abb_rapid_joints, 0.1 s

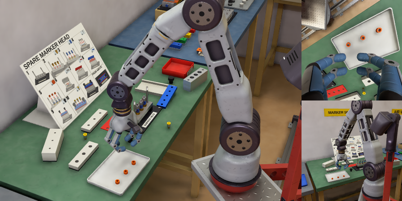R joints 36 14 131 -1 36 -48, 602 -227 73, -2 0 -100, 97 23 -2, 23, tips 18 -20 130, 18 19 130, -18 19 130, -18 -19 130. Torso joints 378. Base. Camera 1003 909 1078, -33 -76 -56, -91 41 0
MoveAbsJ [35.8,13.9,131.3,-1.5,35.9,-47.8], vmax, fine, tool0;
g_MoveTo 23.0;
Set_thumb [18.4,-19.7,130.5];
Set_index [18.4,19.4,130.2];
Set_middle [-18.4,18.8,130.1];
Set_ring [-18.4,-19.2,130.3];
Set_torso [377.6];
Set_base [0.0,0.0,0.0];

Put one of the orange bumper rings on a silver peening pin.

MoveAbsJ [29.7,16.7,132.4,0.0,31.6,-45.4], vmax, fine, tool0;
Set_thumb [18.4,-19.9,130.4];
Set_index [18.4,19.7,130.3];
Set_middle [-18.4,19.0,130.2];
Set_ring [-18.4,-19.0,130.0];
Set_base [-0.1,0.1,0.0];
